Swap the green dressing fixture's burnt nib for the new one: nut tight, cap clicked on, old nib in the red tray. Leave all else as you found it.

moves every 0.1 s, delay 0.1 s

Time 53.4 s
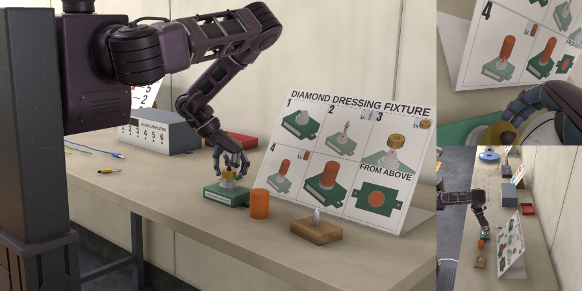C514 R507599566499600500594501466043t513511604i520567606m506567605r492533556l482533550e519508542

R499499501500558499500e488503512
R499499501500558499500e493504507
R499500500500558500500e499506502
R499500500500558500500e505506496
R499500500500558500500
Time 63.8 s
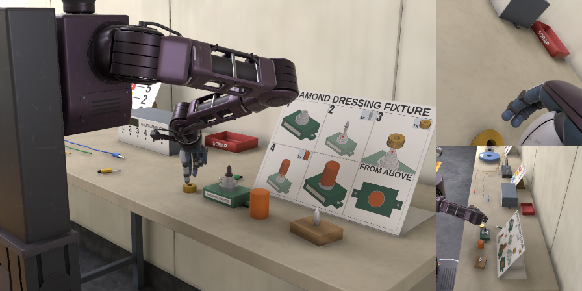C514 R481601582500600501517499599045t512511604i520568605m505568605r492534555l482532549e531531525

R517462490499512500500
R529475483500519500500e511478480
R536489478500524500500
R537496477500525500500
R535500478499525500500e504472489
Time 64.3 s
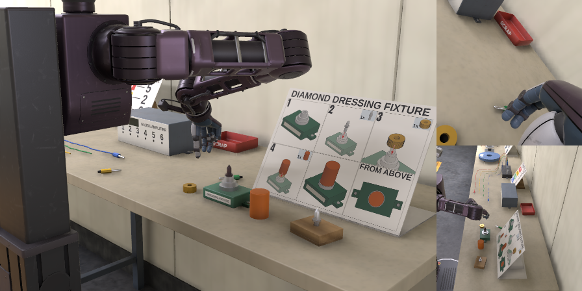C514 R493587575499600501545500589045t512511604i520568605m506568605r492534555l482533550e537521514

R532500481499522499500e501469494
R524499486499517499500e501481493
R516500490500512499500e502492493
R509499495500506499500
hold
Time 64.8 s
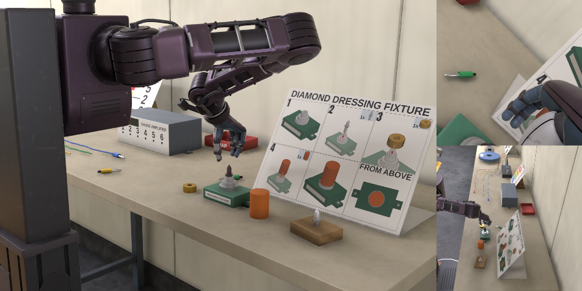C514 R507587567500600501570500572045t512511604i520568605m506568605r492534555l482533550e537512511

hold
R498500501500500500500
R499499500
hold
R499502500t501511500i500489500m500489500
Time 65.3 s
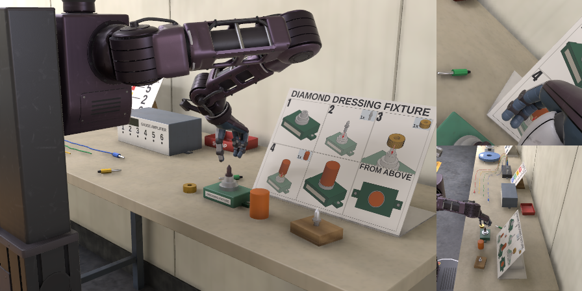C514 R507587566500600500570500571045t512511604i520568605m506568605r492534555l482533550e537512511

R498508501t501504500i500498500m500498500
R498514501i500497500m500498500
R498517501t500503500i500494500m500495500
R498517500t500503500i500495500m500495500
R498515500i500494500m500495500
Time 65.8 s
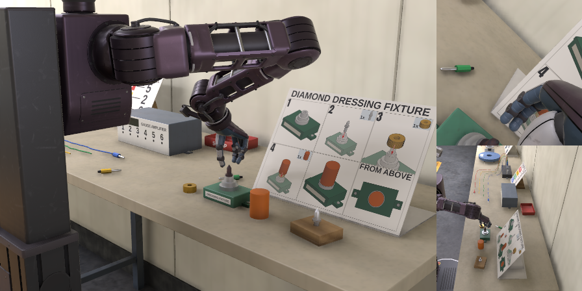C514 R507593567500600500570500571031t513517604i520560606m506561605r492534555l482533550e537517513

R498511500t500504500m500497500
hold
R499502500t500503500
R499500500t500504499i500497499m500497499
Rt500501500i500500499m500499500
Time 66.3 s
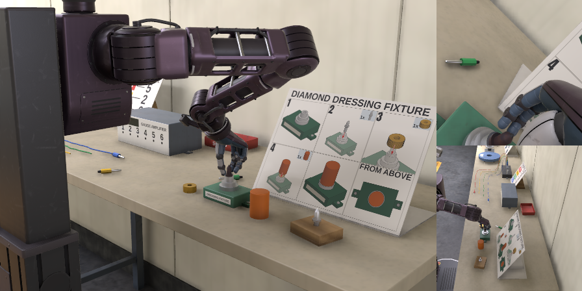C514 R507597567500600500570500571022t513522604i520556606m506557605r492534555l482533550e537520514

Rt500504499i500497499m500498499r500500499
Rt500502501i500497501m500496501r500500501
Rt500503501i500497501r500500501
Ri500497501m500496501r500500501
Rt499504500i500494500m500494500
Rt499505500i500494500m500494500r500500499
